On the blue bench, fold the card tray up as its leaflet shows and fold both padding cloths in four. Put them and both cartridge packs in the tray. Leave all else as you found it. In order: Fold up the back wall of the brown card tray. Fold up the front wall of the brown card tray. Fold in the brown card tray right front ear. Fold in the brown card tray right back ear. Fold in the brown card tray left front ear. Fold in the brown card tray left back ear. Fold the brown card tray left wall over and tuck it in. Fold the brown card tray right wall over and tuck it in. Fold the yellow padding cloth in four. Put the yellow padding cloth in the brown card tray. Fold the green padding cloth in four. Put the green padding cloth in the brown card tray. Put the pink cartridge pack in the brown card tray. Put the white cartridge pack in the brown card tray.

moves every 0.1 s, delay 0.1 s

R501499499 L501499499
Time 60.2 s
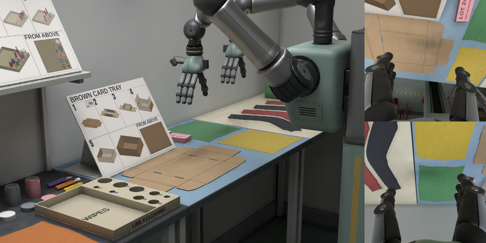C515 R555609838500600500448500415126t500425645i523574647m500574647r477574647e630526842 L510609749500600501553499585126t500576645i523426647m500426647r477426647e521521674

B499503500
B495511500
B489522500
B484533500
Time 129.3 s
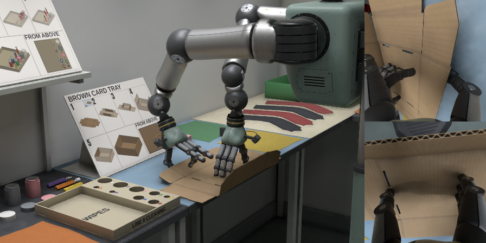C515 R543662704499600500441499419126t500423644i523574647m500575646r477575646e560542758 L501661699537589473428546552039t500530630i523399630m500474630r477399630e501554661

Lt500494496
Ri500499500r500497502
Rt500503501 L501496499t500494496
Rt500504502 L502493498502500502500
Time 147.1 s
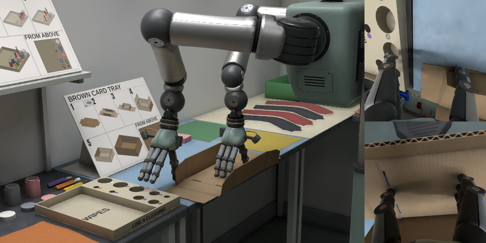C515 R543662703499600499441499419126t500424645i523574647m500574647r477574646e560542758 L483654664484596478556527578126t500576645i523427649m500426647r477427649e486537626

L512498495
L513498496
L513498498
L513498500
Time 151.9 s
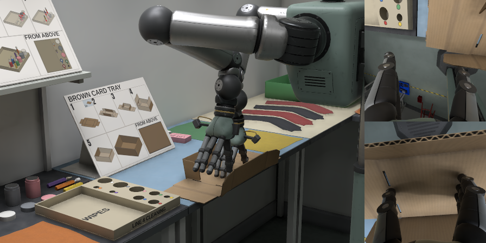C515 R543662703500600500441500419126t500425646i523574647m500574647r477574647e560542758 L523639639484596477556528578126t500575645i523427649m500426647r477427649e485536618

Rt500507502i500496502
hold
L500500500
R500507501 L499500501 B499500500
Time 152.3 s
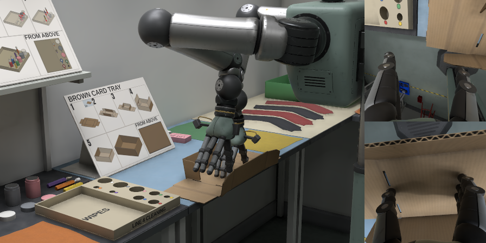C515 R543662703500600500441500419126t500425645i523574647m500574647r477574647e560542758 L523639639484596477556528578126t500575645i523427649m500426647r477427649e484537618

R498507502 L497500502 B497500500
R496507504 L496499503 B495500500
R495507505t500507502 L495499504 B492500500
R493507506 L493500506 B490500500
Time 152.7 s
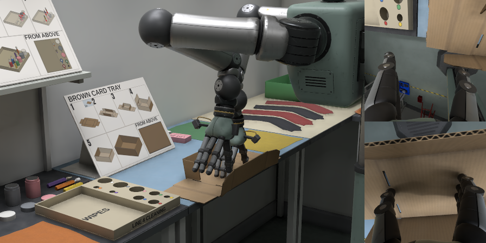C515 R543662703500600499441499419126t500424645i523574647m500574647r477574647e561542758 L523639639484596477556528578126t500575645i523427649m500426647r477427649e485537616

R491507507 L491500506 B488500500
R490507508 L490499507 B487500500
R489507508 L489499507 B486500500
R489507509 L488500508 B486500500
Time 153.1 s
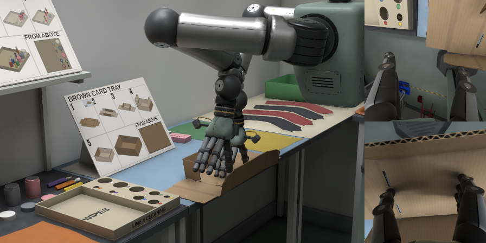C515 R543662703500600499441499419126t500424644i523574647m500574647r477574647e566542756 L523639640484596477556528578126t500575645i523427649m500426647r477427649e490536612

R488507509e497501496 L487500508 B485500500
R488507509 L488500508 B485500500
R488507509 L488499508 B485500500
R489507509t500506503 L489499508 B485500500
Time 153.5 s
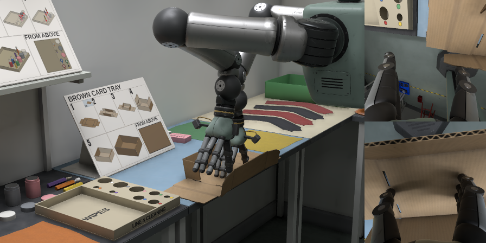C515 R543662703499600499441499419126t500424644i523574647m500574647r477574647e571541752 L523639639484596477556528578126t500575645i523427649m500426647r477427649e495536607

R490507508 L490500507 B486500500
R492507507i500495501 L491500506 B488500500
R493507506 L492500506 B490500500
R495507505 L493500505 B492500500
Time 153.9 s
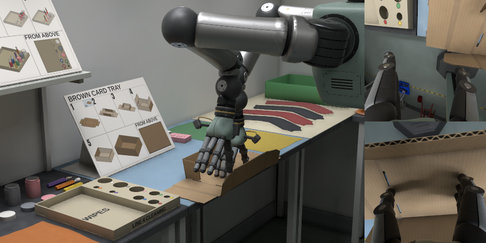C515 R543662703499600499441499419126t500424645i523574647m500574647r477574647e577541749 L523639639484596477556528578126t500575645i523427649m500426647r477427649e500536604

R497507504t500507503 L495500504 B494500500
R499507503i500496502 L497499502 B496500500
R500507502 L499499501
L500500501
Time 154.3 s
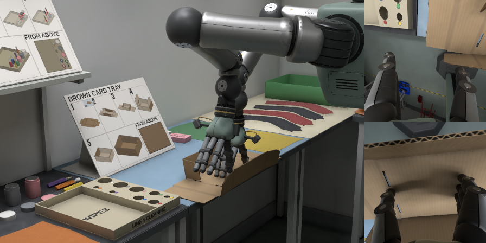C515 R543662703499600500441499419126t500424645i523574646m500574647r477574647e579541747 L523639639484596477556528578126t500575645i523427649m500426647r477427649e503535602

R502507501
hold
hold
R501501500500500500500 L508502496e500496502
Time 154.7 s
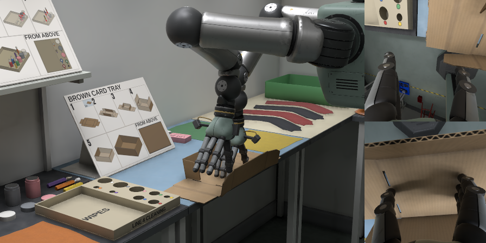C515 R543662703499600499441499419126t500424645i523574647m500574647r477574647e579541747 L523639639484596477556528578126t500575645i523427649m500426647r477427649e503535602

R501502500 L514506492e501492507
R501504500 L512511493e501492510
R501505500t500505502m500499501e501510502 L508516495e501498512
Ri500498501r500499500 L504521497e500508510
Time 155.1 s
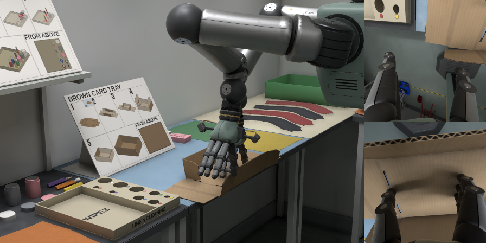C515 R542662703500600499441499419126t500425646i523573647m500573647r477573647e579541747 L527642637484596477556528578126t500575645i523427649m500426647r477427649e503533605

L501524499
L500525500
Rt500504502i500498501 L500522500
Ri500499501 L501514500
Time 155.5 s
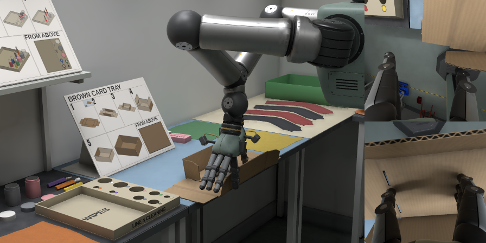C515 R542662703500600499442499419126t500425646i523573647m500573647r477574647e579542748 L527652636484596477556528578126t500575645i523427649m500426647r477427649e503539609

hold
Rt500504501i500499500
Rm500500499 L500499500
Ri500500499 L499499500
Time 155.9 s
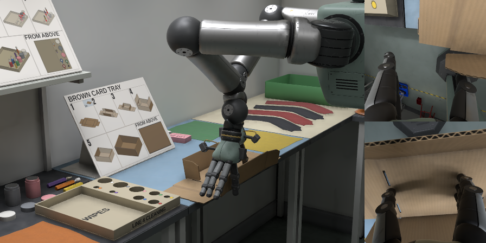C515 R542662703500600499441499419126t500425645i523573647m500573647r477573647e580542748 L528656636484596477556528578126t500575645i523427649m500426647r477427649e503542609

Rr500500501 L495499500
L490498501
L488497501
Rr500499500 L489497502
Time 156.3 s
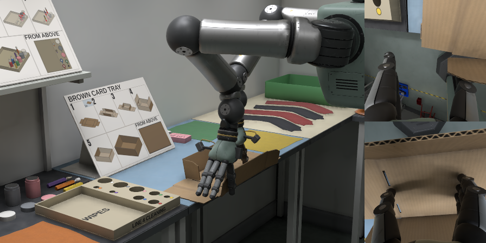C515 R542662703500600499441499419126t500425645i523573646m500574646r477574647e579542748 L524655636484596477556528578126t500575645i523427649m500426647r477427649e503541608

Ri500500501m500500501 L489498504
Rt500503502 L488498506
L489497506
Rt500503501 L490497507
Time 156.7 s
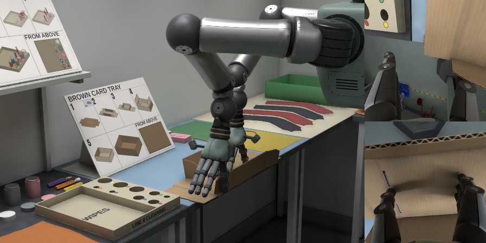C515 R542662703499600499441499419126t500425645i523574647m500574647r477574647e580542748 L519654638484596477556528578126t500576645i523427649m500426647r477427649e503540606

Ri500501500 L491497509
L492497510
L493497511
Rt500502501i500501499 L494497512
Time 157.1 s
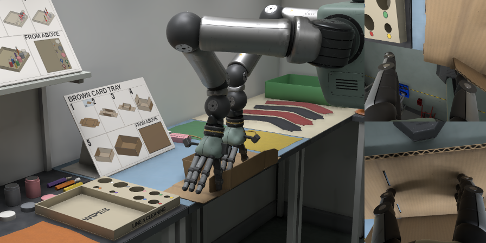C515 R542662703499600499441499419126t500425645i523574647m500574647r477574647e580542748 L515653642484596477556528578126t500575645i523427649m500426647r477427649e503539607

L496498512
L497498512
Rm500500499 L498498512t500501500
L498498513
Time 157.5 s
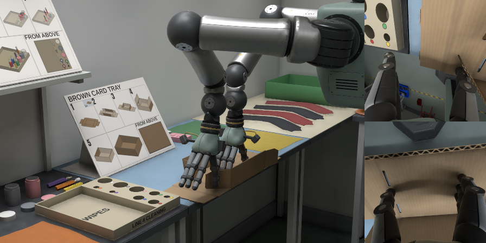C515 R542662703499600499441499419126t500425645i523574647m500574647r477574647e580542748 L513653647484596477556528578126t500575645i523427649m500426647r477427649e503538610

R502505500 L500498513e502497511
L501498513
L503498513
L505499513
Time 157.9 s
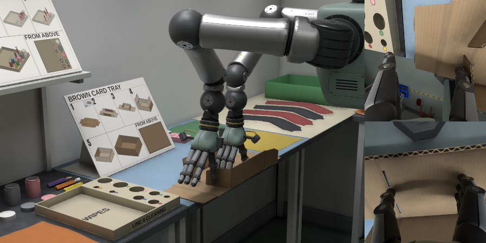C515 R542662703499600499441499419126t500424645i523574647m500574646r477574647e580542748 L513652653484596477556528578126t500576645i523427649m500426647r477427649e504538615

L506499512
Rm500500501 L507499511t500501499
L508500511
L509500511
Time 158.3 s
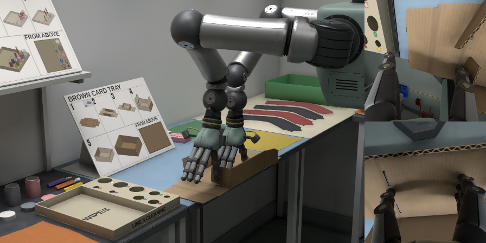C515 R542662703499600499441499419126t500425645i523574647m500574646r477574647e580542748 L515652658484596477556528578126t500575645i523427649m500426647r477427649e505538620

L510500510
L510500508t500501499
Rt500502501 L511500507
L511500505
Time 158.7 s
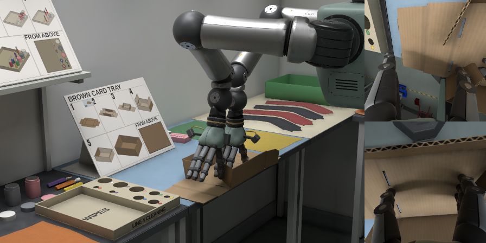C515 R542662703499600499441499419126t500425645i523574646m500574647r477574647e580542748 L519652662484596477556528578126t500575645i523427649m500426647r477427649e507539625

L507500503
hold
Rm500499500
Lt500502500
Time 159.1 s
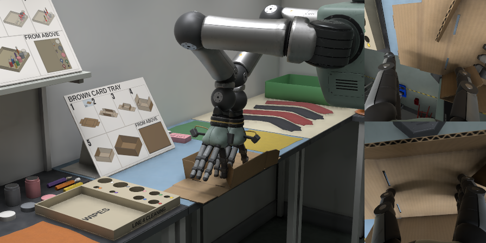C515 R542662703499600499441499419126t500425645i523574646m500574647r477574647e580542748 L521652663484596477556528578126t500575645i523427649m500426647r477427649e508540627

hold
Ri500501500
hold
L500500499
L494499496
